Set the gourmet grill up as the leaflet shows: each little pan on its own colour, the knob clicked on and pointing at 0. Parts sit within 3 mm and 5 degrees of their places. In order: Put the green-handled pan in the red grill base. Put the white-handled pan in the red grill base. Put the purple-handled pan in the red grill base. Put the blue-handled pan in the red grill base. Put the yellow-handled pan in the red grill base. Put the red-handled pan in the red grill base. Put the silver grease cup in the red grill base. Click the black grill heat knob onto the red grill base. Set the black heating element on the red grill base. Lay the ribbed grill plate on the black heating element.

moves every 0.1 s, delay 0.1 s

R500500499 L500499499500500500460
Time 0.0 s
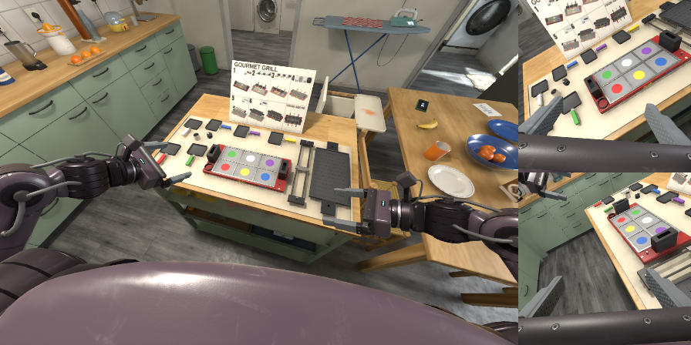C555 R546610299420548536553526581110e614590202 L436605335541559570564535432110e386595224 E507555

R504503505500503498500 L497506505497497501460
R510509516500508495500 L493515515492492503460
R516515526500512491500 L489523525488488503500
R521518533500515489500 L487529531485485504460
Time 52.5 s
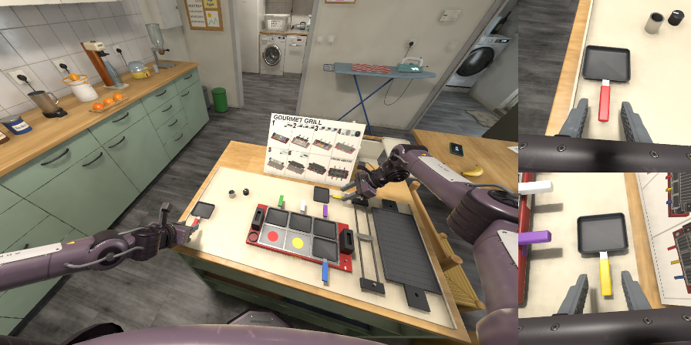C547 R590657365449585514527500596044e602571288 L433657329516577562597500476044e369559250 E503546

hold
R499499498
R497503498
R493509499e494504505
R490513501500500500460e491504506
R490514501500500500460e490504507
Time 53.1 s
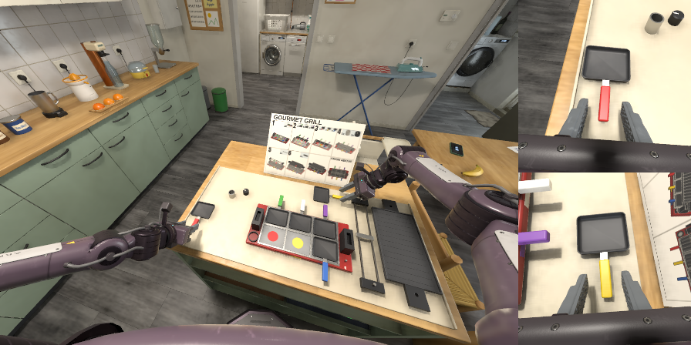C547 R588659365449585514527500596044e602572288 L433657329516577562597500476044e369559250 E503546

R493510500500500500460e492503505
R497504499500500500460e495501503
Re497500502
hold
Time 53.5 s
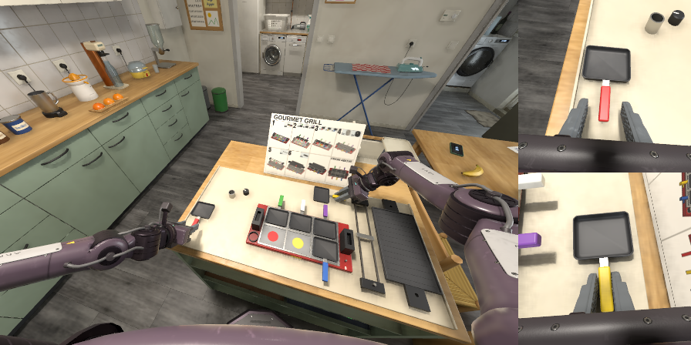C547 R586664366449585513526500597015e600573289 L433657329516577562597500476044e369559249 E503546

hold
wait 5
R500498498
hold
hold
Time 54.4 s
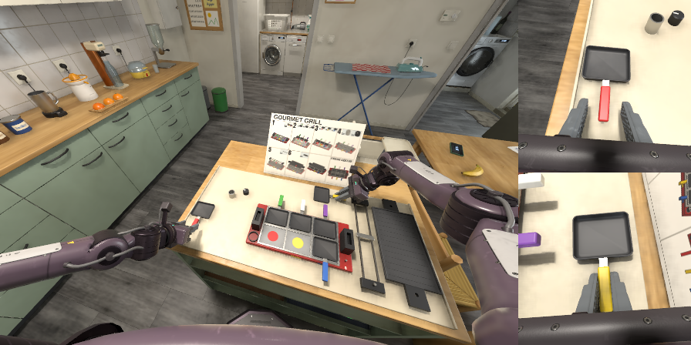C547 R586664366449585514526500596015e600573289 L433656329516577562597500476044e369559249 E503546

hold
R499484498
R498469497e516480492
R495460493e522474486
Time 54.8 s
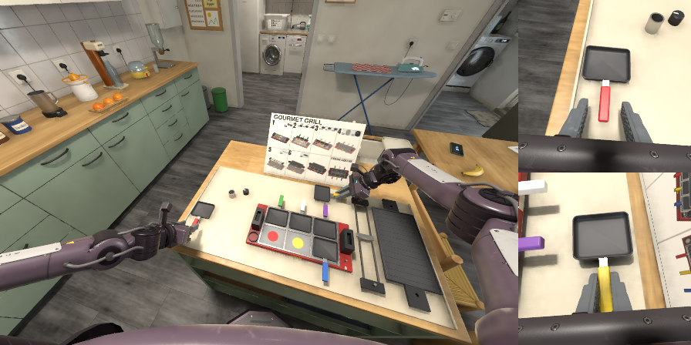C547 R586659366449585514527500596015e601571288 L433656329516577562597500476044e369559249 E503546

R489461489500502500500
R482473487500511500500
R478487485500521500500
R473494481500526500500
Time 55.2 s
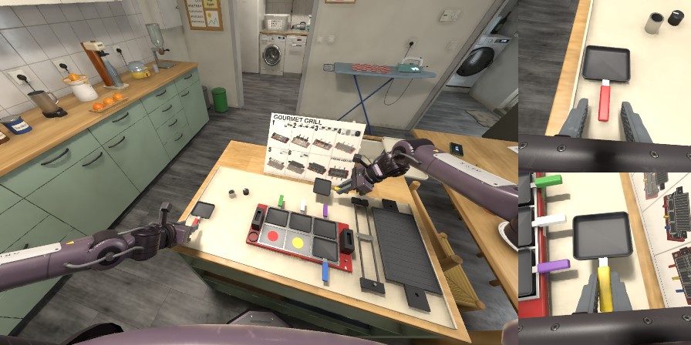C547 R580646362452586520538500592015e614563278 L433656329516577562597500476044e369559249 E503546

R466496475499529500500
R462498470499530500500
R462499466500530500500
R463499463499528500500
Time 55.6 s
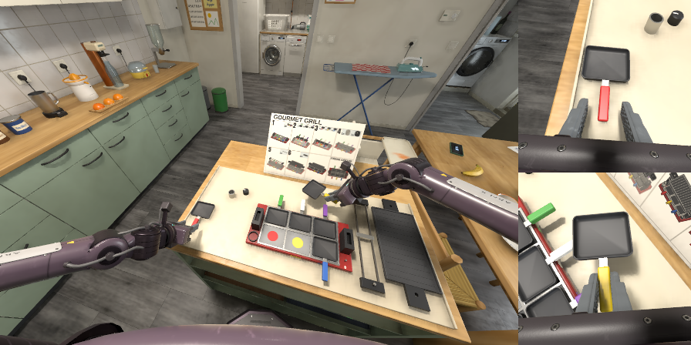C547 R565645351466586538574500567015e623566262 L433656329516577562597500476044e369559250 E503546

R465499461499527500500
R468500459499525500500
R470501457498524500500e492508515
R473500457498523500500e487509524
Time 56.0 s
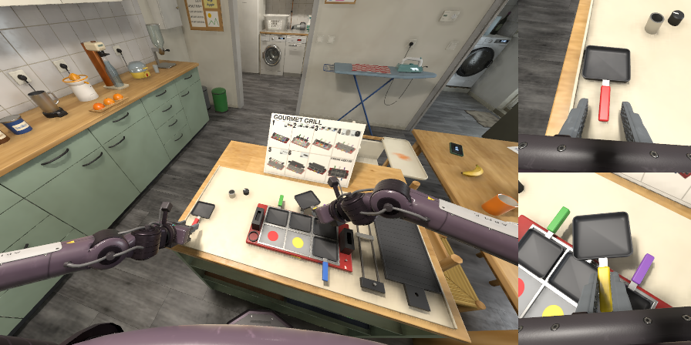C546 R550645333484587547595500532015e624568259 L433656330516577562597500476044e369559250 E503546

R475500457499520500500e481512530
R479500463499517500500e477515533
R486500473499512500500
R490500481499509499500
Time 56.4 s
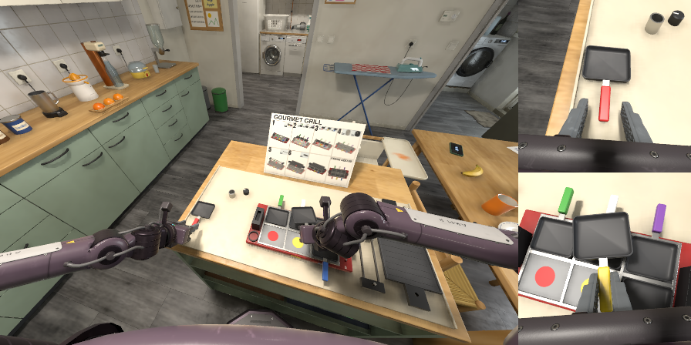C546 R540645316497587548600502504015e617573271 L433656330516577562597500476044e369559250 E503546

R488500482499507500500e474494535
R488500483500507500500e469469545
R492500483499508500500e461452546
R491502480499510500500e444448548 Le502499503
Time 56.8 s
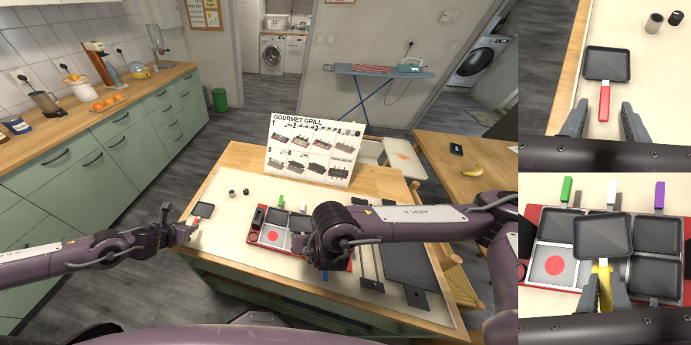C546 R535645309502588548600502493015e605569286 L433656330516577562597500476044e369559250 E503546

R489504475499513499500e424453544
R489506475499513499500e420464533 Le501498504
R492514481499509500500e439484518
R495519487e463497508
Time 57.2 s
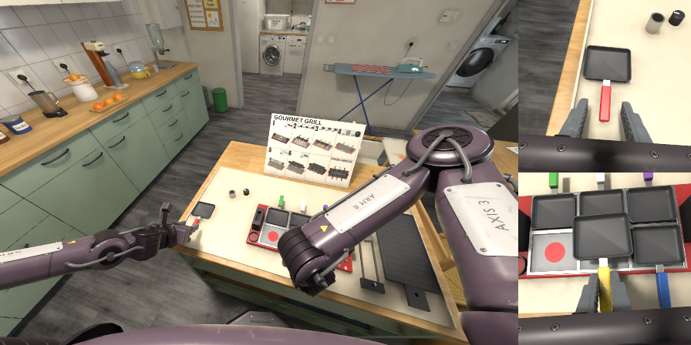C547 R531648299511588546597501476015e576549304 L433657329516577562597500476044e370558251 E503546

R499512492
R501504497
R501500498500500500500
hold
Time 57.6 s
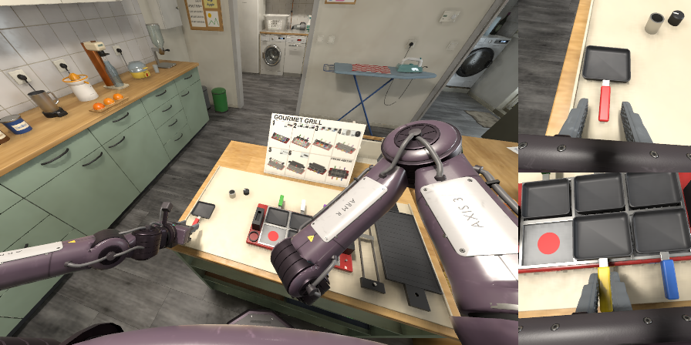C547 R530652297511588545597501474015e566549306 L433656330516577562597500476044e369558251 E503546

hold
hold
hold
R502500500
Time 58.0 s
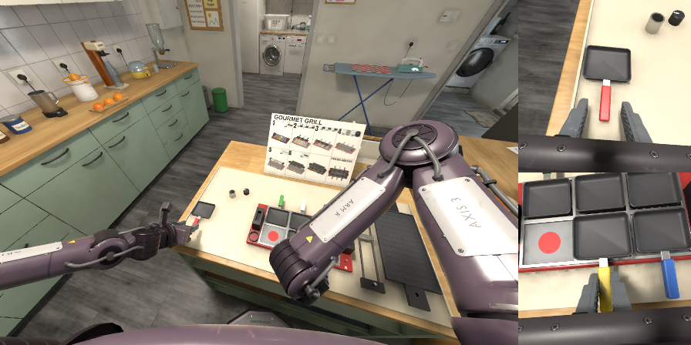C547 R530652297511588545597501474015e566549306 L433657329516577562597500476044e370558250 E503546

hold
R502500500
hold
hold
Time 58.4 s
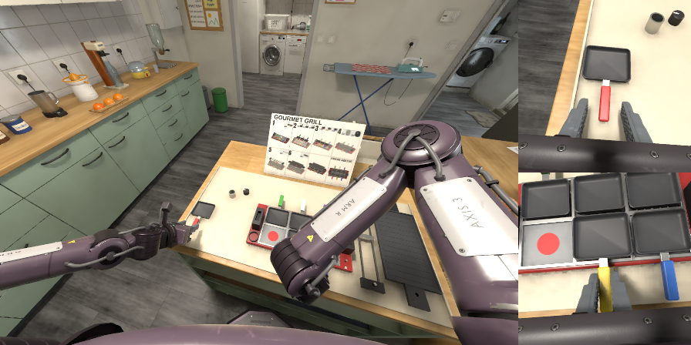C547 R530653297511588545597501474015e567549306 L433657329516577562597500476044e369558250 E503546

hold
R500502500499500500500e499496500
R500504501498500500500e502493499
R500505501e498496500
R501506500e496496500
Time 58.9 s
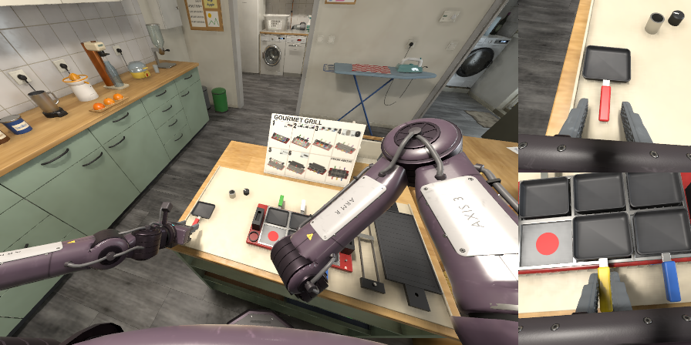C546 R530654298512589544597500474015e567548306 L433657329516577562597500476044e369558251 E503546

R501505500
R501503500502500499500
R501505498504501499500e482504502
R501506498506500499500e474506502
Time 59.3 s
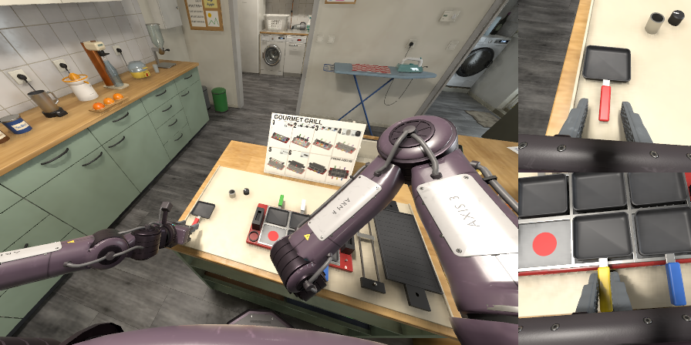C546 R530655299512588545597500474015e563548306 L433656329516577562597500476044e369558250 E503546

R500505498504500499500e481506501
hold
hold
hold
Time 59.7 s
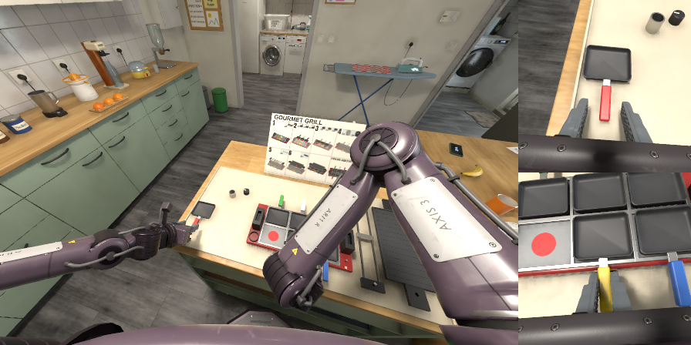C546 R530658299514585551596500473015e555550307 L433657330516577562597500476044e370558251 E503546

R501500498499500500515e499497500
R500499499500501500500e493496500
Re495496500
R501499499500500500500
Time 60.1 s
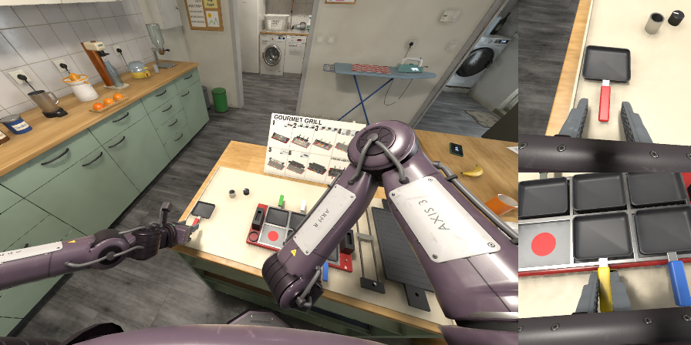C547 R530658298514585551596500473015e552550307 L433657330516577562597500476044e369558251 E503546

hold
hold
hold
hold
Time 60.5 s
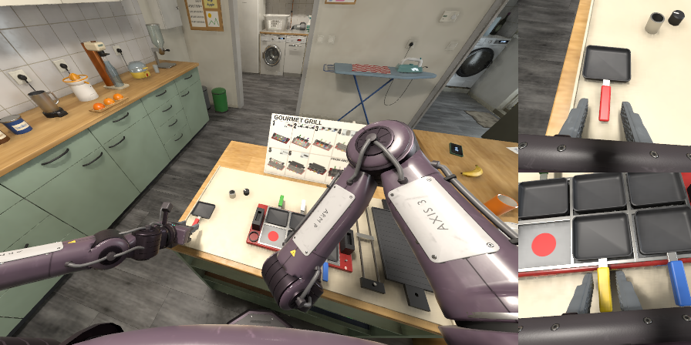C547 R530658299514585551596500473030e552550307 L433657329516577562597500476044e370558251 E503546

R501489500e497482498 L502506504e503504510
R504478503500499500500e499466495 L504512509500500501460e505507518
R511475512501494500500e520462494 L504514511500500500460e505509522
R518477520502490500500 L504512510501500500460e505508516
